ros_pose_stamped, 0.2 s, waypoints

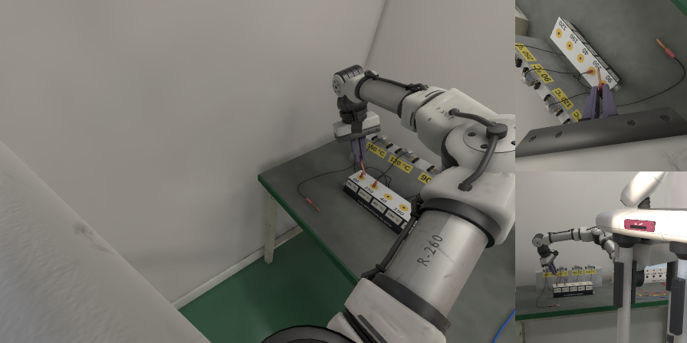R 828 74 168, 1 -41 -91, -55 76 -35, 8. Base. Camera 238 46 578, 60 41 -69, 56 -83 0
pose: {position: {x: 0.8275, y: 0.0735, z: 0.1676}, orientation: {x: 0.282, y: -0.936, z: 0.203, w: 0.058}}
gripper: {position: 0.0075}
base: {forward: 0.0000, left: 0.0000, turn_left: 0.000}

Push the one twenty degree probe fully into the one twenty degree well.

pose: {position: {x: 0.8603, y: 0.0298, z: 0.1951}, orientation: {x: 0.164, y: -0.970, z: 0.174, w: -0.049}}
gripper: {position: 0.0000}
base: {forward: 0.0000, left: -0.0010, turn_left: 0.000}
